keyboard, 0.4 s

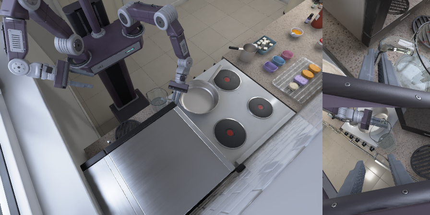R -371 639 502, 79 59 15, -2 28 -96, 45. L 22 902 494, -27 62 -74, -95 -2 32, 10. Camera 998, -5 88 48, 100 6 0

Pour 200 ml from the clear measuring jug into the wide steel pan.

L> d39 r67 w11 k1 q4 l2 x10
